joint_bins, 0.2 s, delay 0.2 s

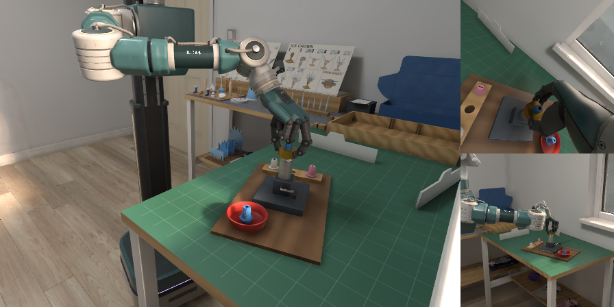R joints 80 15 -85 82 52 -66 53, 631 102 944, -1 2 -100, 94 33 0, 34, tips 14 23 124, 24 72 125, 6 71 125, -9 41 57, -21 41 52. Torso joints 693. Camera 1063 -342 1179, -77 51 -39, 54 84 4

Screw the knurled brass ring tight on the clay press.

130 101 126 94 128 82 193 50 128 128 128 128 128 128 128 128 128 128 128 128 128 128 128 128
